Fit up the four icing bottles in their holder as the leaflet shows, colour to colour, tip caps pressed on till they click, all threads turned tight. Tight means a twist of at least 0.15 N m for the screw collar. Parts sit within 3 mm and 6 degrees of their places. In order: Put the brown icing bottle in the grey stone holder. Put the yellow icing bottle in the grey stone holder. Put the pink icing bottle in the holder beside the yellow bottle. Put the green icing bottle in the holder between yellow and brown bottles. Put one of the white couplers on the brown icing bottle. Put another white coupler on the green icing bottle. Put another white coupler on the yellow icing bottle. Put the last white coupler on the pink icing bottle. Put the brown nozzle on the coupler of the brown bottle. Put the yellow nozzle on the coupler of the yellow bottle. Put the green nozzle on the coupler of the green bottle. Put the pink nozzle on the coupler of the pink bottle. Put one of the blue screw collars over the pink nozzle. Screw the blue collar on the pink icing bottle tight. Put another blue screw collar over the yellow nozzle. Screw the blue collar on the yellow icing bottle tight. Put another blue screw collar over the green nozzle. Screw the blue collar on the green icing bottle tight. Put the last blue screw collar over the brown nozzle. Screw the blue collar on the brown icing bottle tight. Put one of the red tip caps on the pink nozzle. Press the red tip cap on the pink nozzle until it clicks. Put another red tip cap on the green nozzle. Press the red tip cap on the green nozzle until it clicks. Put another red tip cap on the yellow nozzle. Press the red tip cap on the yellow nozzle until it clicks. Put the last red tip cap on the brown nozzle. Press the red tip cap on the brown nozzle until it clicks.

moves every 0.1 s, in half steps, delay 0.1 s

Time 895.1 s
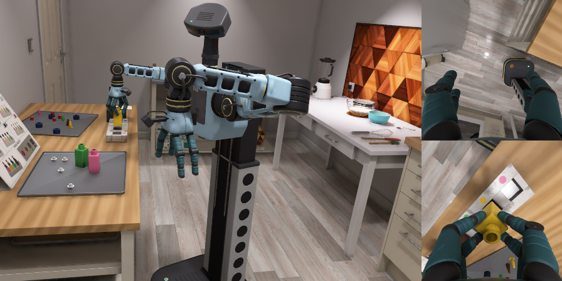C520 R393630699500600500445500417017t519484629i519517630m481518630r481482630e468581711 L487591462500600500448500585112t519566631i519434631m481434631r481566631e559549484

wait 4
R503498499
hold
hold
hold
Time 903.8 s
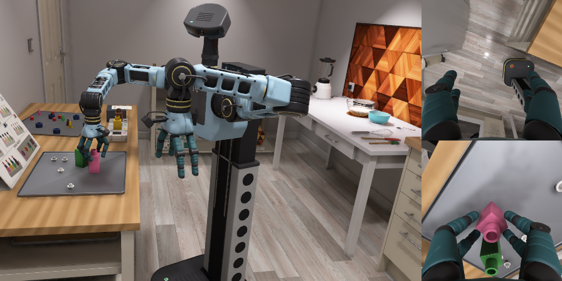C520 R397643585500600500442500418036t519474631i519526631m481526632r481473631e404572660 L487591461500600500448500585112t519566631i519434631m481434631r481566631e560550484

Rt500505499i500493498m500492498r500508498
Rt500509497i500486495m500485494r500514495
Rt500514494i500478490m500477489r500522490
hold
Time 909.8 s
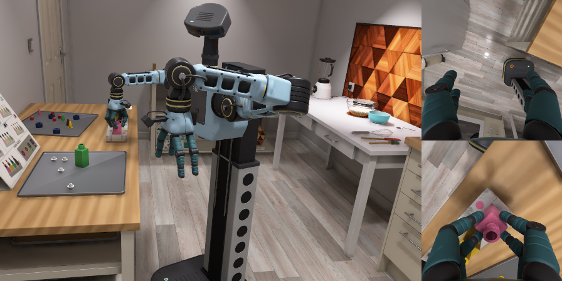C520 R396640680500600500445500416028t519478630i519522630m481522631r481478631e466580711 L487591462500600500448500585112t519566631i519434631m481434631r481566631e559549484

R499438489500502500500t500496500i500504500m500504500r500496500e494502500
R494430460500506500500e470502497
R485442415500514500500t500501501i500500501e435494492
R478464373501520498500e404486486
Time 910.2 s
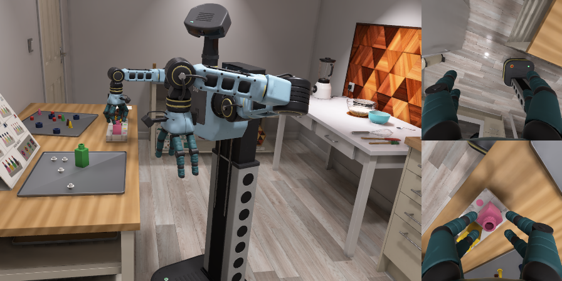C520 R396632678500600500444500417046t519469630i519531630m481531631r481469631e465581711 L487591462500600500448500585112t519566631i519434631m481434631r481566631e559549484

R473484348501526498500e378476473
R472494338500532500500e371472463
R473498336498536499500
R473498336497536501500
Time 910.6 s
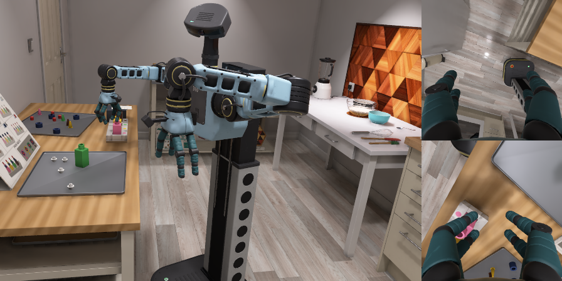C520 R391628656500600501434501425045t518470631i519531631m481531631r481469631e447578708 L487591462500600500448500585112t519566631i519434631m481434631r481566631e559549484

R475498336497536501500
R474500338497536501500
R475500343497534501500
R476500354497530501500
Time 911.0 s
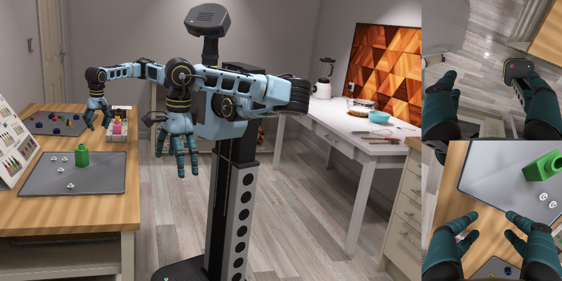C520 R387628630500600501420501440045t518470631i519531631m481531631r481469631e425572695 L487591462500600500448500585112t519566631i519434631m481434631r481566631e559549484

R479500369497526501500
R484502388497520501500
R488506408497516501500e457486423
R490510432497510501500
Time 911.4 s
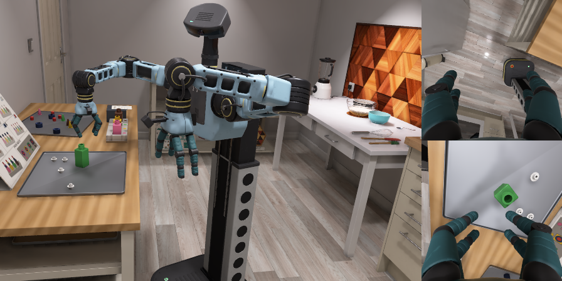C520 R383628607501600501411501454045t518470631i519531631m481531631r481469631e411568677 L487591461500600500448500585112t519566631i519434631m481434631r481566631e560550484

R494516454497506501500
R496516473497504501500
R497512489
hold
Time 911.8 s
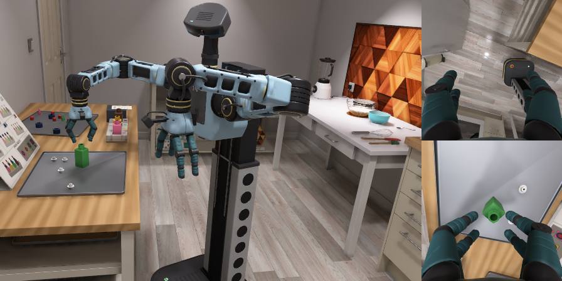C520 R381630597501600501409501458045t518470631i519531631m481531631r481469631e407567669 L487591461500600500448500585112t519566631i519434631m481434631r481566631e560550484

hold
hold
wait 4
R501498504
hold
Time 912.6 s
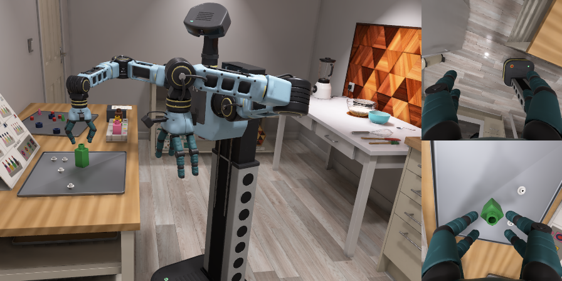C520 R381631597500600500409500458045t518470631i519531631m481531631r481469631e407567669 L487591461500600500448500585112t519566631i519434631m481434631r481566631e560549484

hold
hold
R500528500
R500554500
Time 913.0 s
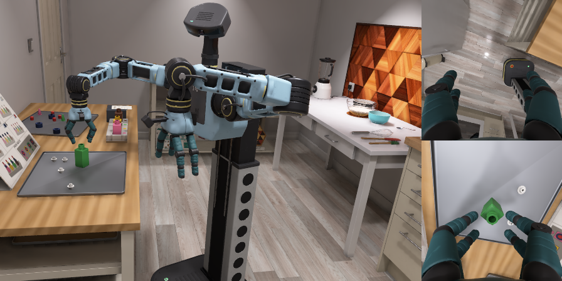C520 R381631597500600500409500458045t518470631i519531631m481531631r481469631e407567669 L487591462500600500448500585112t519566631i519434631m481434631r481566631e560549484

R501570503
R501562503
R501540503
hold
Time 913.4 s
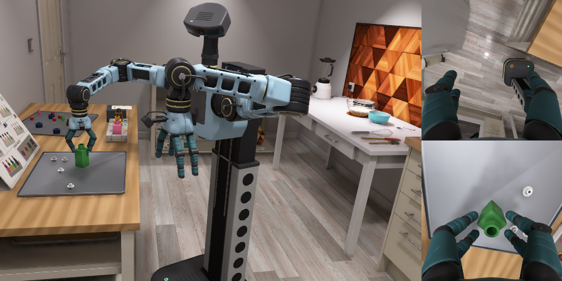C520 R381641597500600500409501458045t518470631i519531631m481531631r481469631e406571668 L487591461500600500448500585112t519566631i519434631m481434631r481566631e560549484

hold
hold
hold
Rt500512500i500488500m500489500r500511500
Rm500488500
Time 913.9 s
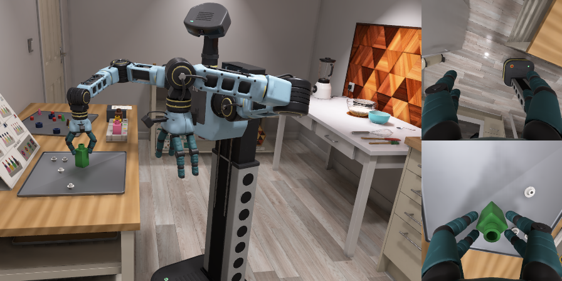C520 R381642597500600500409500458045t518470631i519531631m481531631r481469631e406571668 L487591462500600500448500585112t519566631i519434631m481434631r481566631e560549484

Rt500512500i500487500m500488500r500511500
Ri500494499m500495500
Rt500500499i500499499m500501500r500504500
Rt500499499m500501500r500504500
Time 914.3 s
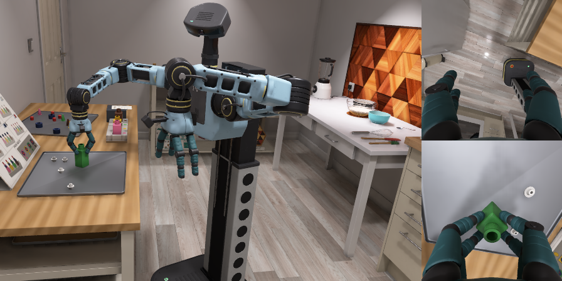C520 R381642597500600500409500458022t518481632i519520632m481520631r481480631e406571668 L487591461500600500448500585112t519566631i519434631m481434631r481566631e560549484

Rt500505498i500492498m500494498r500505499
Rt500511497i500484495m500485495r500512495
Rt500513496i500481494m500482494r500515494
Rr500515494
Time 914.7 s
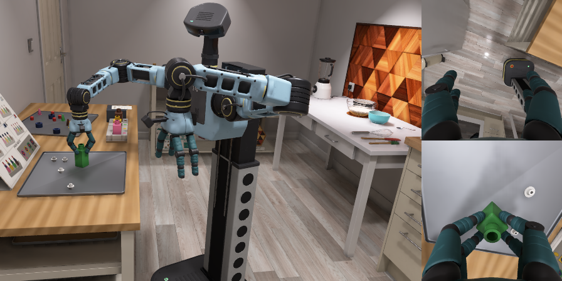C520 R381643597500600500409500458020t518483630i519519631m481519631r481482631e406571668 L487591462500600500448500585112t519566631i519434631m481434631r481566631e560549484

R502488513
R504472535500504500500
R506454567500512500500
R509444602500520500500
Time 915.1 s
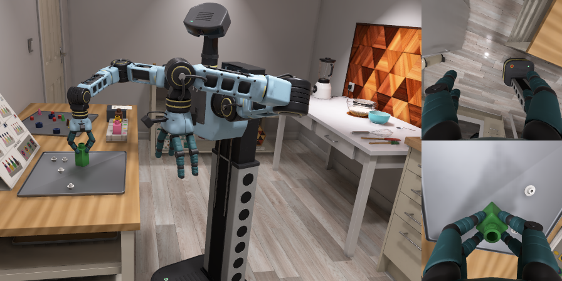C520 R381641599500600500409500459018t519484630i519518631m481518630r481483630e407571669 L487591461500600500448500585112t519566631i519434631m481434631r481566631e560549484

R511440630500526500500t500512496i500481493m500483494r500517494
R511438649500532500500t500513495i500479491m500481492r500519492
R512438657500536500500t500515494i500477490m500479491r500521491
R512438659501540498500
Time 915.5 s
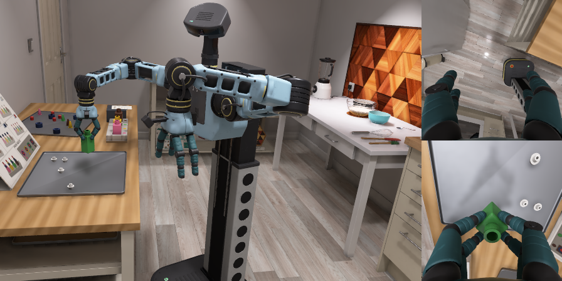C520 R382632617500600499404499471018t519484630i519518631m481518630r481483630e417570686 L487591462500600500448500585112t519566631i519434631m481434631r481566631e560550484

R514438660503544499500
R514438660503546499500e600528568
R513440662503548499500e596534554
R513444662503548499500e589536543
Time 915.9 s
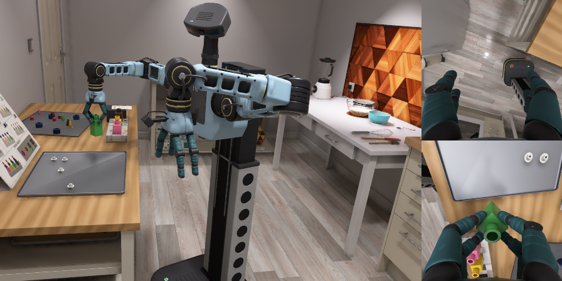C520 R384622643499600499400499494017t519485630i519518631m481518630r481483630e434573701 L487591462500600500448500585112t519566631i519434631m481434631r481566631e560549484

R514454664503548499500e584532533
R514470666503548499500e583516529
R514484671503548499500e582494524
R514492673503546499500e581474522
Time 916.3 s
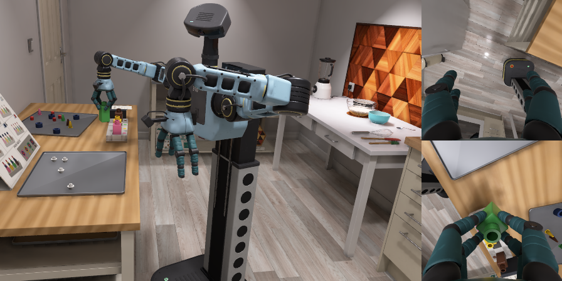C520 R386614669499600499402500521017t519485630i519518631m481518630r481483630e449579708 L487591462500600500448500585112t519566631i519434631m481434631r481566631e559549484

R516496673503544499500e568460518
R514498671502540501500e555464511
R513510655502534501500
R510530631502526501500
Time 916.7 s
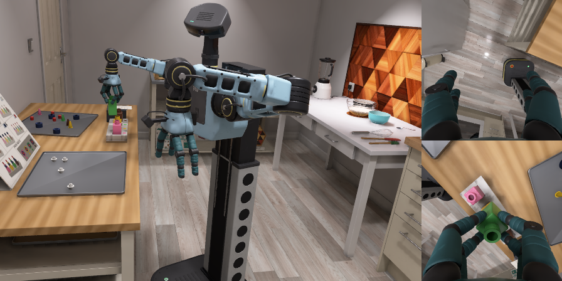C520 R388614697500600499410501544017t519485630i519518631m481518630r481483630e461574711 L487591462500600500448500585112t519566631i519434631m481434631r481566631e559550484

R508554593504518501500
R506568554
R505570523
R504560508502502501500t499513495i501477489m501479491r501520491
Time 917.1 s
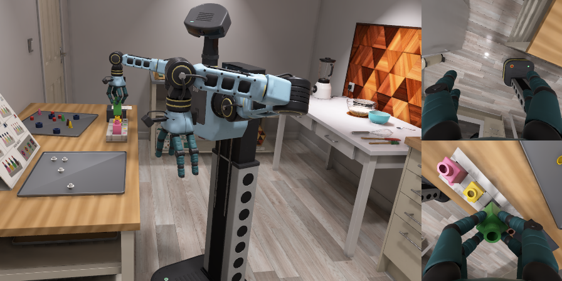C520 R389621715500600499416500555017t519485630i519518631m481518630r481483630e465573711 L487591462500600500448500585112t519566631i519434631m481434631r481566631e559549484

R502544501
R502524501
R503512499
hold
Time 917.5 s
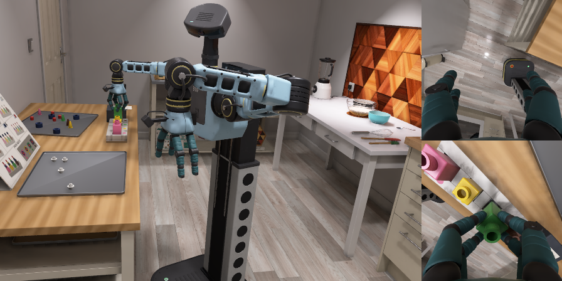C520 R389630716500600500417500556017t519484630i519517631m481518630r481483630e465574711 L487591462500600500448500585112t519566631i519434631m481434631r481566631e559549484

hold
R502498501
hold
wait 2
Ri501477489m501479491r501520491
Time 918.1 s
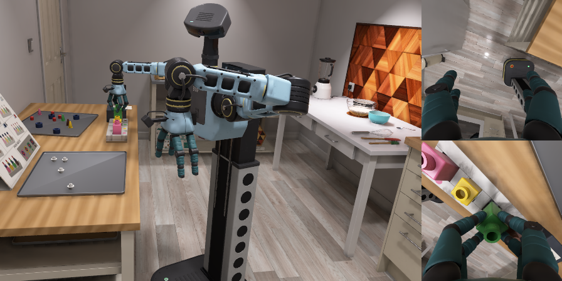C520 R389630716500600500417500556017t519484630i519517631m481518630r481483630e465574711 L487591462500600500448500585112t519566631i519434631m481434631r481566631e559549484

R503496499i501477489m501479491r501520491
Ri501477489m501479491r501520491
Ri501477489m501479491r501520491
R503498499i501477489m501479491r501520491
Ri501477489m501479491r501520491
Ri501477489m501479491r501520491
Ri501477489m502479491r502520491
Ri502477489m502479491r502520491
R503504499i502477489m502479491r502520491
R504510499500498500500i502477489m502479491r502520491
R504516499i502477489m502479491r502520491
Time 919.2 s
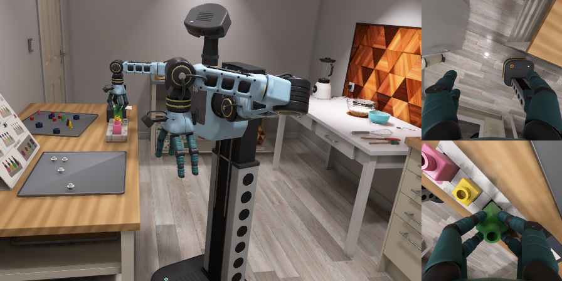C520 R389630715500600500417500556017t519484630i519517631m481518630r481483630e466574711 L487591462500600500448500585112t519566631i519434631m481434631r481566631e559549484

R504520501i502477489m502479491r502520491
R502524501i502477489m502479491r502520491
R502528501i502477489m502479491r502520491
R502532501i502477489m502479491r502520491e498510499
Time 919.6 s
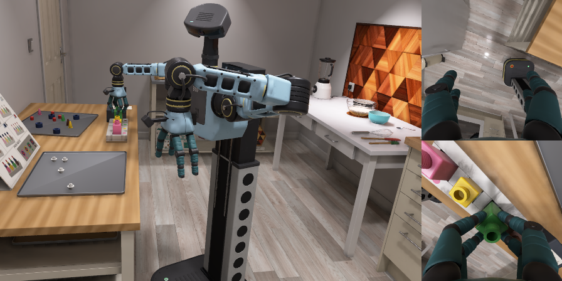C520 R389633715500600500416500555017t519484630i519517631m481518630r481483630e466574711 L487591462500600500448500585112t519566631i519434631m481434631r481566631e559549484

R503532499i502477489m502479491r502520491
R503526499t499514495i502477489m502479492r502520491
R503518499i502477489m502479492r502520491
R502510501i502477489m502479491r502520491
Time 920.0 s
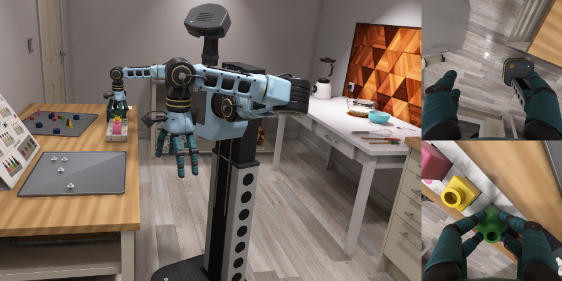C520 R389639715500600500417500555017t519484630i519517631m481518630r481483630e465575711 L487591462500600500448500585112t519566631i519434631m481434631r481566631e559549484

Ri502477489m502479491r502520491
Ri502477489m502479491r502520491
Ri502477489m502479491r502520491
Ri502477489m502479491r502520491
Ri502477489m502479491r502520491
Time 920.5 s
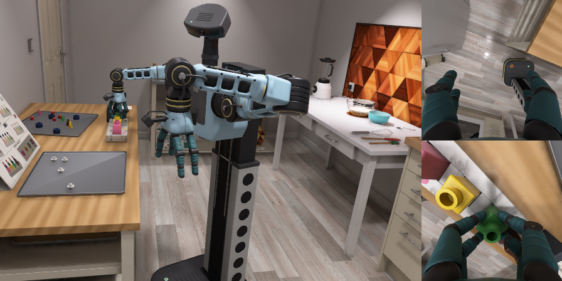C520 R389641715500600500416500555018t519484630i519518631m481518631r481483630e465575711 L487591462500600500448500585112t519566631i519434631m481434631r481566631e559549484

Ri502477489m502479491r502520491
Ri502477489m502479491r502520491
Rt499507497i501488495m501489496r501510496
Rt500501500i500501500m500501500r500501500
R503496499t500498500i500502500m500502500r500498500
Rt500496500i500504500m500504500r500496500
R503492499t500488500i500509500m500510500r500489500
R502486501t499487500i500511500m500511500r500488500
R502464494t499491500i500508500m500508500r500491500
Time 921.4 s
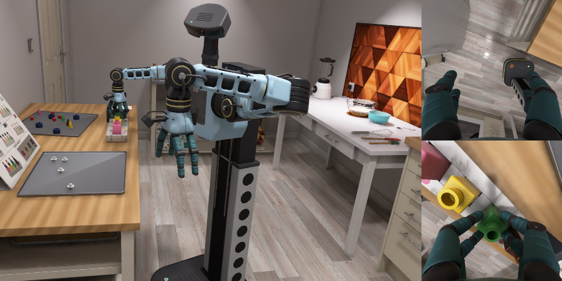C520 R389640715500600500416500555031t519476631i519524631m481525631r481476631e465575711 L487591462500600500448500585112t519566631i519434631m481434631r481566631e559549484

R500436485i500503500m500503500r500497500
R501426452
R502440404t500501500m500499500e498498499
R503464360e484500499
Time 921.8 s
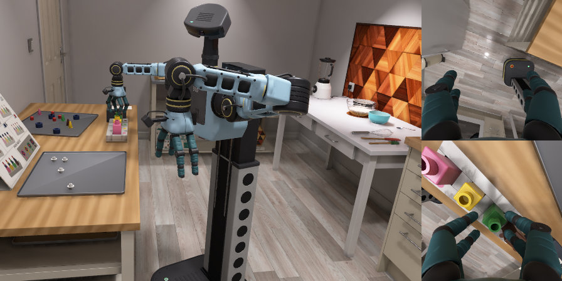C520 R389631711500600500417500555043t518470631i519529631m481530631r481471631e466574711 L487591462500600500448500585112t519566631i519434631m481434631r481566631e559549484

R503484335e472502497
R503494327e454502494
R505498323
R505502323
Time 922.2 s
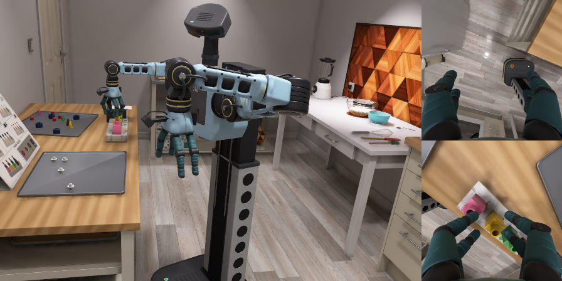C520 R389628685500600501417499555042t518471631i519529631m481529631r481471631e462574711 L487591462500600500448500585112t519566631i519434631m481434631r481566631e559549484

R505508323
R505516323
R506522323
R505526323
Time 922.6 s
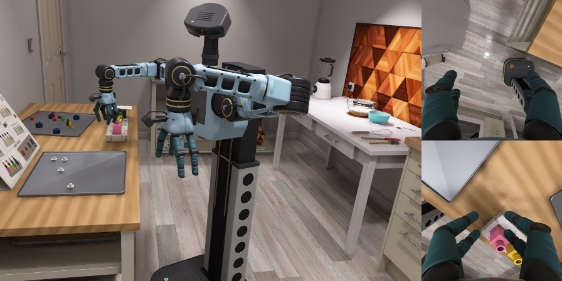C520 R389629657500600501417499555042t518471631i519529631m481529631r481471631e448573708 L487591462500600500448500585112t519566631i519434631m481434631r481566631e559549484

R506526325
R506526325
R506526323
R505528323e384504378
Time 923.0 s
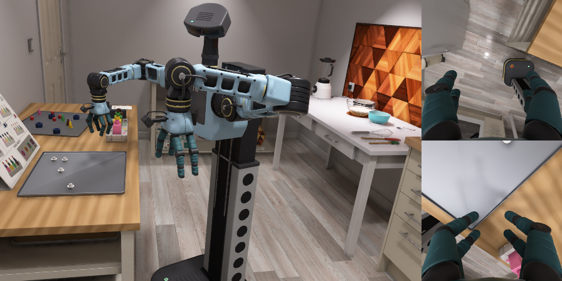C520 R390633628500600501417499555042t518471631i519529631m481529631r481471631e428573697 L487591462500600500448500585112t519566631i519434631m481434631r481566631e559549484

R505528323
R504526325
R506526325
R506526325
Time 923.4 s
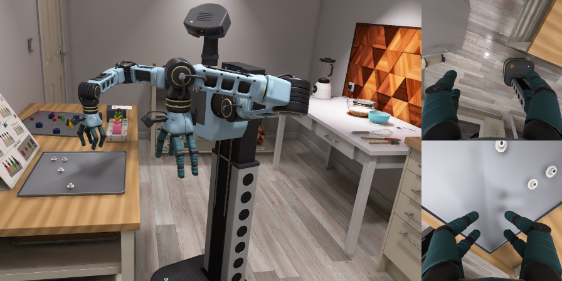C520 R390638599501600501417500555042t518471631i519529631m481529631r481471631e410574676 L487591462500600500448500585112t519566631i519434631m481434631r481566631e559550484

R505528327
R505526336e478514340
R505524348
R505520367
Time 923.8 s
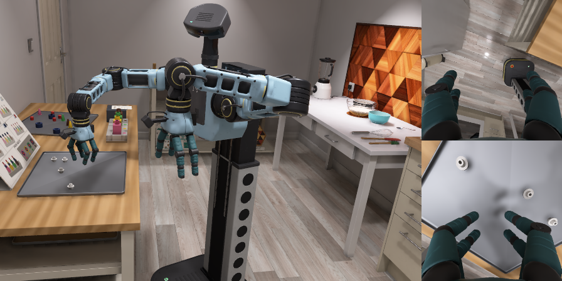C520 R390643572501600502417500555042t518471631i519529631m481529631r481471631e402577649 L487591461500600500448500585112t519566631i519434631m481434631r481566631e560550484

R505520388
R503522413
R502524435
R500522460
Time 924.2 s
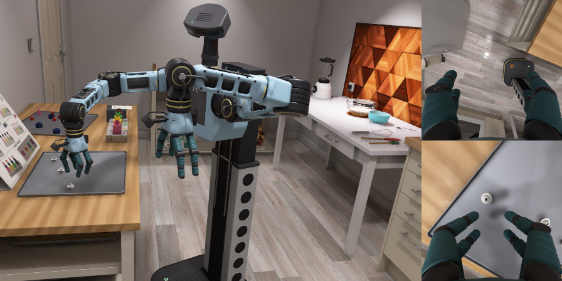C520 R390646553501600501417500555042t518471631i519529631m481529631r481471631e403579629 L488591461500600500448500585112t519566631i519434631m481434631r481566631e560550484

R500516479
hold
hold
hold
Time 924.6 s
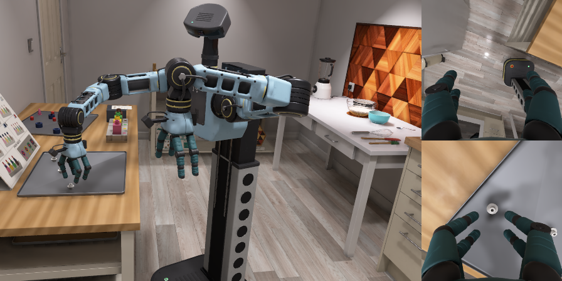C520 R390649549500600501416500555042t518471631i519529631m481529631r481471631e405581623 L487591461500600500448500585112t519566631i519434631m481434631r481566631e560550484

hold
hold
hold
R500500506
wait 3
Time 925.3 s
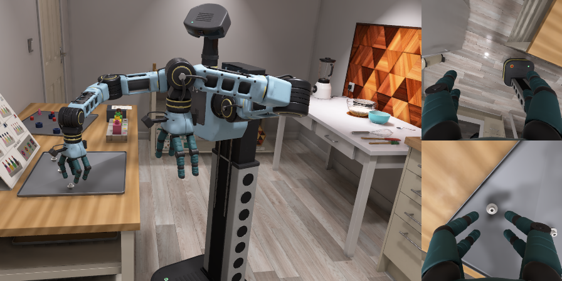C520 R390649549500600500417500555042t518471631i519529631m481529631r481471631e405581624 L487591461500600500448500585112t519566631i519434631m481434631r481566631e560550484

hold
R499518502
R499534502
R499544504
R499538504
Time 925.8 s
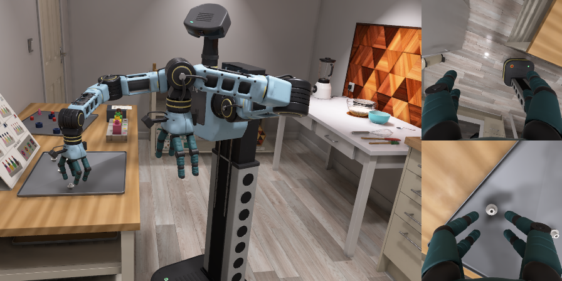C520 R390651549500600500416500555042t518471631i519529631m481529631r481471631e405583624 L488591461500600500448500585112t519566631i519434631m481434631r481566631e560550484

R501526504
hold
hold
hold
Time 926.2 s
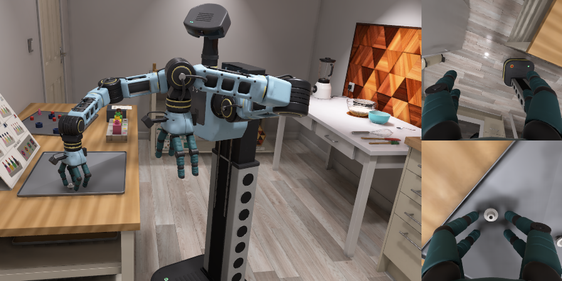C520 R390657550500600500416500555042t518471631i519529631m481529631r481471631e406585623 L487591461500600500448500585112t519566631i519434631m481434631r481566631e560550484

hold
Rt500511500i500488500m500488500r500512500
hold
Rt500511500i500488500m500488500r500512500
Rt500502500i500495499m500496499r500504499
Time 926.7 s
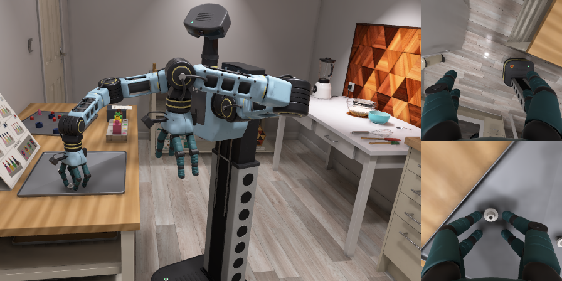C520 R390657550500600500416500555027t518479631i519522631m481522631r481478631e406585623 L487591461500600500448500585112t519566631i519434631m481434631r481566631e560550484

Rt500505498i500491497m500491497r500508497
Rt500508497i500487495m500488495r500512495
R501488511r500511496
R501466530t500508498e489480528
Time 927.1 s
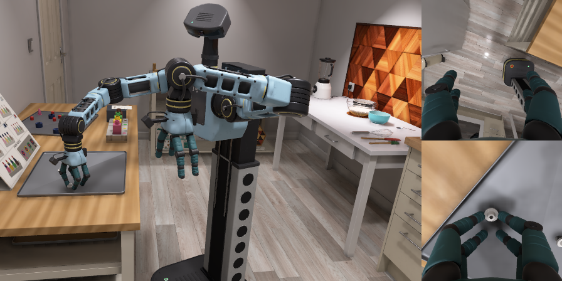C520 R390657550500600500416500555018t518482630i519517631m481513629r481487629e406585623 L487591461500600500448500585112t519566631i519434631m481434631r481566631e560550484

R501452563t500508498i500488496e480466563
R499450602m500498500r500502500
R498456636
R498460657
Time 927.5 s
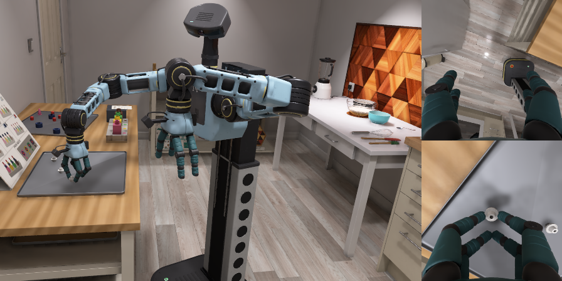C520 R390651557499600500416499555018t518483630i519517631m481507627r481493627e403581632 L487591461500600500448500585112t519566631i519434631m481434631r481566631e560550484

R499462668
R500464670
R501466673
R501466673
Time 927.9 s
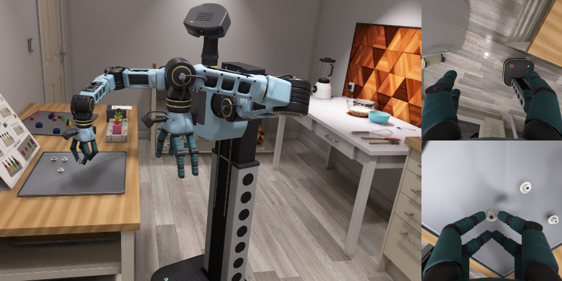C520 R389644583499600499416500555017t518483630i519517631m481507627r481493627e403577658 L487591462500600500448500585112t519566631i519434631m481434631r481566631e560550484

R499464672
R499464672
R499464672
R499466672
